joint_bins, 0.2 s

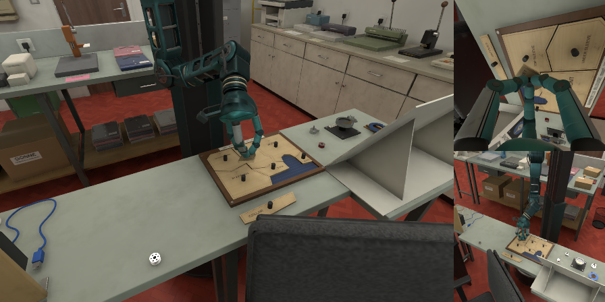R joints -73 -6 120 -41 -81 -113, 261 308 88, 15 26 -95, -98 -7 -18, 6, tips 0 -11 152, 10 6 152, -10 6 152. Torso joints 777. Base. Camera 750 432 463, -75 -28 -60, -33 94 -3

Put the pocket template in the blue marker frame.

110 145 111 144 137 94 0 128 128 128 128 128 128 128 128 128 128 128 128 128
